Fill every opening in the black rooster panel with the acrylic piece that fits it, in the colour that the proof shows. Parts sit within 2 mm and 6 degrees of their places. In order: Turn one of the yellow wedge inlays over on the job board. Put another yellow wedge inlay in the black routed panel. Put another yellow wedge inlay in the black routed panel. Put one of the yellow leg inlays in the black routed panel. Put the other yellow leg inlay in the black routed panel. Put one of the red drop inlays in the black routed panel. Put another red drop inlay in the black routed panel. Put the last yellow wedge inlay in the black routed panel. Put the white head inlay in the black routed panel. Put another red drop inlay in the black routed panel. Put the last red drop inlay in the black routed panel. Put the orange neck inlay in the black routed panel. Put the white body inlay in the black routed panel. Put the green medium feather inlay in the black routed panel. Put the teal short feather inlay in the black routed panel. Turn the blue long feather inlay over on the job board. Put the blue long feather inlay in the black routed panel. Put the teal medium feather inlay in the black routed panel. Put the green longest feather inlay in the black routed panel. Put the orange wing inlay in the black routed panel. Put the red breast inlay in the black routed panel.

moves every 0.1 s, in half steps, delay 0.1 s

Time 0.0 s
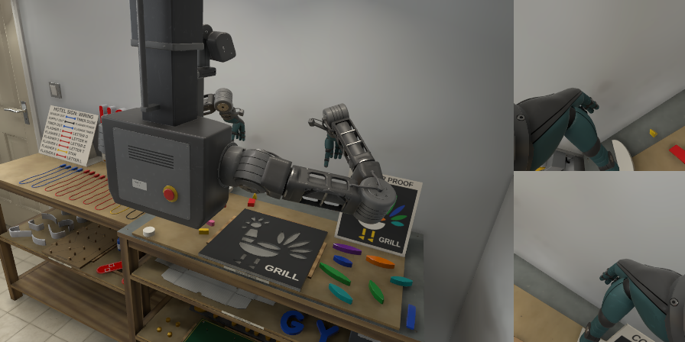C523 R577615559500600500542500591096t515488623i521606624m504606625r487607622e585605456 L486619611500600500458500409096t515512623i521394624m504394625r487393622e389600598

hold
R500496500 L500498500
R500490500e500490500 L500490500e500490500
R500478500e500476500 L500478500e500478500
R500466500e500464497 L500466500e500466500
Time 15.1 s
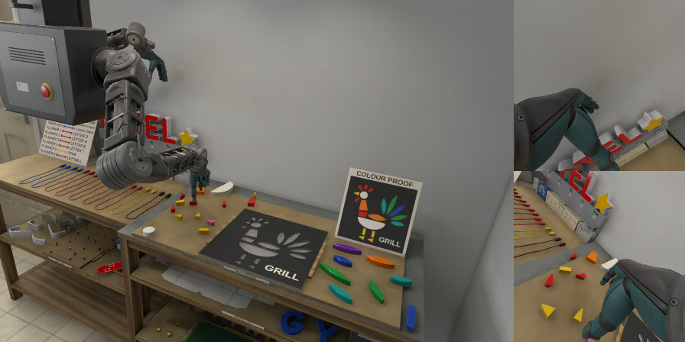C523 R453654551501600500512500599050t515502624i515591625m506544574r490540566e424585444 L390566654500600500458500409096t515512623i521394624m504394625r487393622e293547641

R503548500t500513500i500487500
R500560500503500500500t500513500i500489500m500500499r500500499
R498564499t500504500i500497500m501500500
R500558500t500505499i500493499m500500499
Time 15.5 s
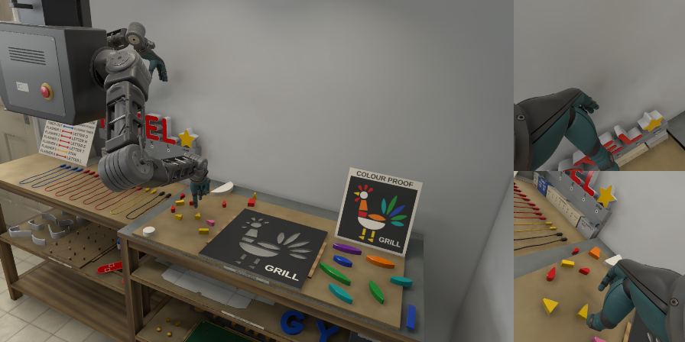C523 R453665551500600501512499599029t515516625i515577625m506544574r490540566e424588446 L390566654500600500458500409096t515512623i521394624m504394625r487393622e293547641

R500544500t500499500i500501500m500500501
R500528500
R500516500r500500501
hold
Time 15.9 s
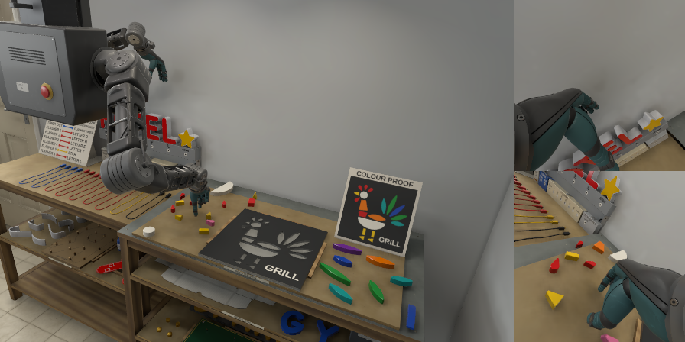C523 R453672551501600501512499599030t515516624i515578625m506544575r490540566e425591448 L390566654500600500458500409096t515512623i521394624m504394625r487393622e293547641

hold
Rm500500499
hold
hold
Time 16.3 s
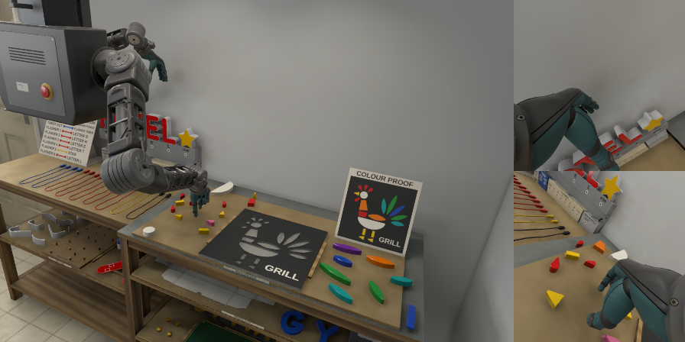C523 R453672551501600501512499599030t515515625i515578625m506544574r490540566e425591448 L390566654500600500458500409096t515512623i521394624m504394625r487393622e293547641

R500492500t500508500i500493500
R502482501t500505500i500496500r500500499
R511470509t501518497i501483497m500500498r500500497
R523464523t500504500i500495500m500500501r500500499
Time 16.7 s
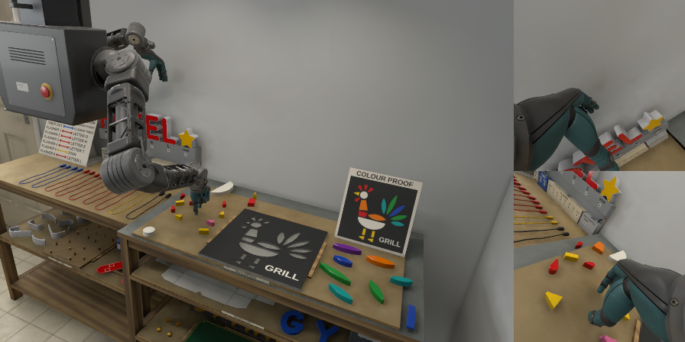C523 R454669551501600501512499599018t515524624i516570625m506544573r490540565e425590448 L390566654500600500458500409096t515512623i521394624m504394625r487393622e293547641

R553466552500504500500t499502500i499497500m500500501r500500501
R581474581500506500500t500507499i500493499m500500501r500500501
R599486601500506500500t502523493i503478493m500500497r500501498
R605494606500506500500t500504499i500496499m500500499r501500500e574548604
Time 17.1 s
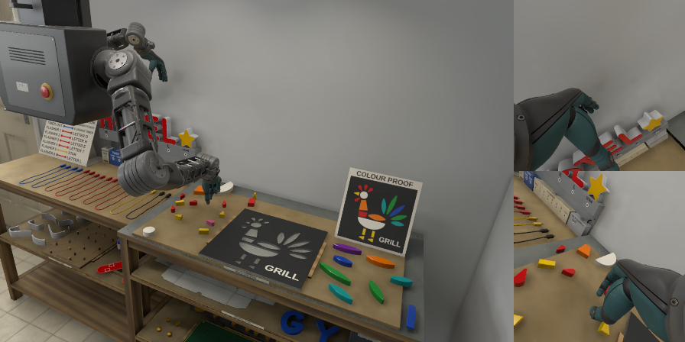C523 R468664566500600501515499599000t516536622i516557623m506544573r490540565e437597459 L390566654500600500458500409096t515512623i521394624m504394625r487393622e293547641

R605498606498506499500t499490503i498511503m500500501r500500501e567542612
R604498607500506500500t499486504i498514504
R607496607500506500500
R605498606501506498500
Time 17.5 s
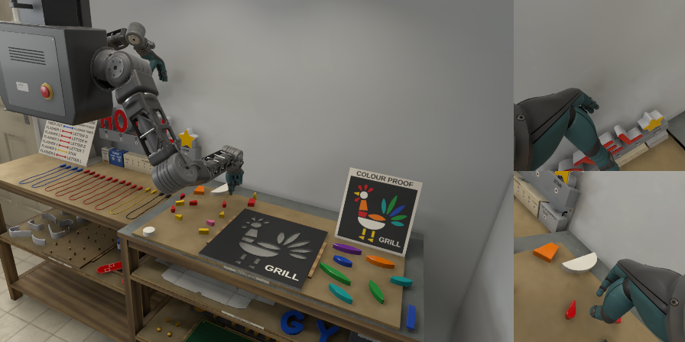C523 R490664587500600500520500598013t515527625i515566625m506544574r490540566e451603482 L390566654500600500458500409096t515512623i521394624m504394625r487393622e293547641

R601504605501506498500
R590514596501506498500
R565522569
R536528538501504498500
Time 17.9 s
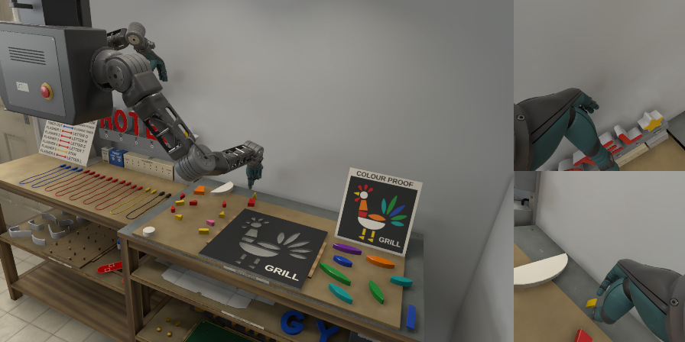C523 R509666605500600500524500597014t515526625i515567625m506544574r490540566e459603507 L390566654500600500458500409096t515512623i521394624m504394625r487393622e293547641

R513532513
R505526504
R500518503
R499510502
